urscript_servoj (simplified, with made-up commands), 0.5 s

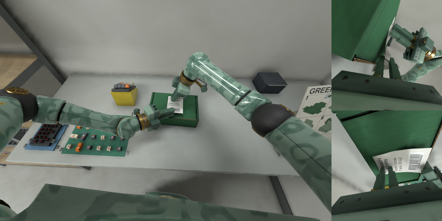R joints 67 7 -61 62 97 -96 -17, 561 13 88, 0 37 -93, -100 -1 0, 11. L joints 75 38 -119 106 -62 -39 65, 468 18 97, 55 -82 -16, 19 -7 98, 14. Torso joints 334. Base. Head 6 54. Camera 139 8 560, 58 6 -81, 11 -99 0
right: servoj([1.1756, 0.1194, -1.0602, 1.0795, 1.6880, -1.6738, -0.2947])
right: rq_move(231)
left: servoj([1.3031, 0.6707, -2.0726, 1.8494, -1.0776, -0.6873, 1.1324])
left: rq_move(222)
set_torso([0.334])
set_base([0.000, 0.000, 0.0000])
set_head([0.1054, 0.9439])

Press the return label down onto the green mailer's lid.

right: servoj([1.1796, 0.1264, -1.0633, 1.0999, 1.6980, -1.6882, -0.2708])
right: rq_move(229)
left: servoj([1.3226, 0.7996, -2.1396, 1.9678, -1.1478, -0.7269, 1.1582])
left: rq_move(213)
set_base([0.000, 0.000, 0.0001])
